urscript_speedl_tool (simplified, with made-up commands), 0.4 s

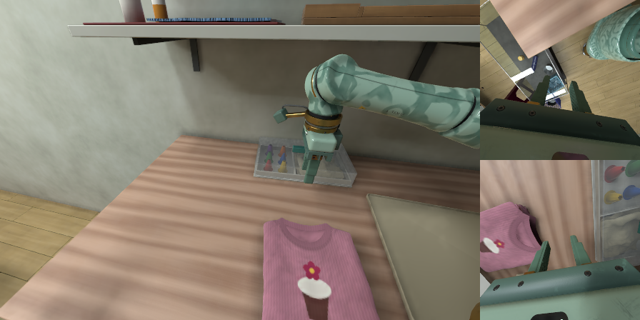R 167 293 361, 0 100 0, 18 0 98, 40. L -378 294 36, 0 100 1, 60 0 -80, 38. Base. Head -26 35. Camera 419, 0 58 81, 100 0 0

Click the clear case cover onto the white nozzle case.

right: speedl(in_tool([0.000, -0.003, 0.000, 0.00, 0.00, 0.00]), a=5)
right: rq_move(162)
left: speedl(in_tool([0.000, 0.000, 0.000, 0.00, 0.00, 0.00]), a=5)
left: rq_move(166)
set_base([0.000, 0.000, 0.000])
set_head([0.00, 0.00])
